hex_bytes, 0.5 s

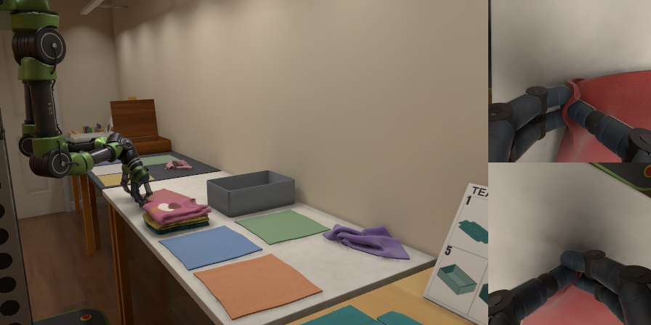R -433 501 1617, 6 100 1, -88 4 48, 0, tips 0 -3 140, 12 1 142, -12 9 145. L -520 501 1779, -5 100 -2, 82 5 57, 0, tips 0 6 141, 12 -8 144, -12 -8 144. Base. Camera 538, -1 21 98, 100 3 0

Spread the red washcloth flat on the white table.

87083671D75699C7F2FFF8008008008008008008008008008057F670AB738657C8FFF800800800800800800800800800800800800
